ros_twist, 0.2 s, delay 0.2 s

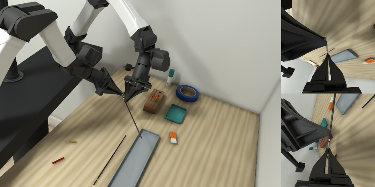R 375 103 105, 73 45 -51, -40 -33 -86, 5. L 413 66 113, -4 -57 -82, 79 49 -38, 3. Camera 590 -714 730, -13 80 -59, 95 27 16

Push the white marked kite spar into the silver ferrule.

right_twist: {linear: {x: 0.000, y: 0.004, z: 0.002}, angular: {x: 0.00, y: 0.00, z: 0.00}}
right_gripper: {position: 0.000}
left_twist: {linear: {x: -0.003, y: 0.008, z: 0.002}, angular: {x: 0.00, y: -0.02, z: 0.01}}
left_gripper: {position: 0.000}
